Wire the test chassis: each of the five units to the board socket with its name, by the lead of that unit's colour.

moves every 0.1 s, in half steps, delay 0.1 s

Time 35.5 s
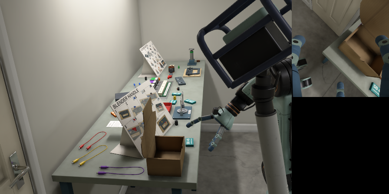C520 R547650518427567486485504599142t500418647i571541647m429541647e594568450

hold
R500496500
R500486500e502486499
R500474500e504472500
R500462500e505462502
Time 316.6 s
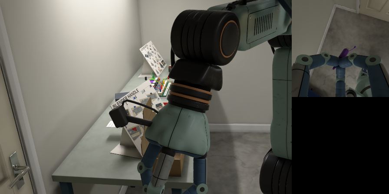C520 R497576336467590471531539587001t500490632i505502630m492505632e579526416

B499489500
B500488500
B500486500
B500484500
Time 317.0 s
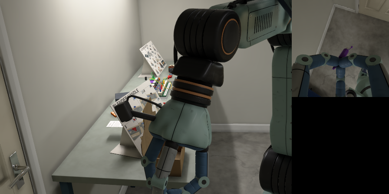C520 R499576341467590471531539587001t500490632i505502630m492505632e580526420

B500483500
B500481500
B500479500
B500478500
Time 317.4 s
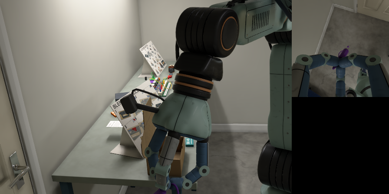C520 R500576348467590472531539587001t500490632i505502630m492505632e582526427

B500476500
B500475500
B500473500
B500471500
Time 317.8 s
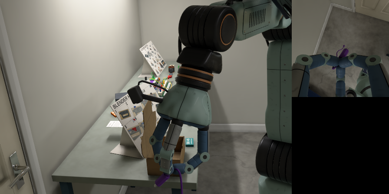C520 R503576360467590472531539587001t500490632i505502630m492505632e585526440

B500470500
B500469500
B500468500
B500467500
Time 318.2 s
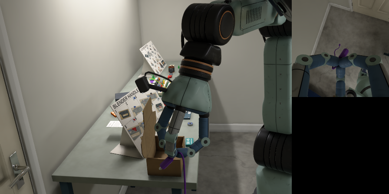C520 R506576373467590472531539587001t500490632i505502630m492505632e588526453

B500466500
B500464500
B500463499
B500463499
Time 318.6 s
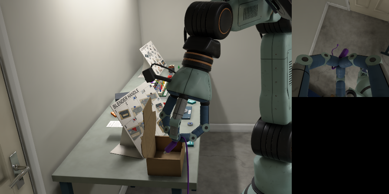C520 R509576386467590472531539587001t500490632i505502630m492505632e590526464

B500463500
B500462500
B500460500
B500460500
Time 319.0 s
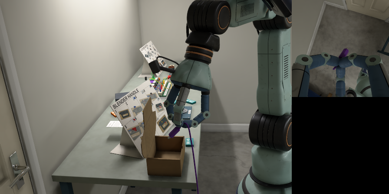C520 R512576405467590472531539587001t500490632i505502630m492505632e594526484

B500460500
B500460500
B500460500
B500459500
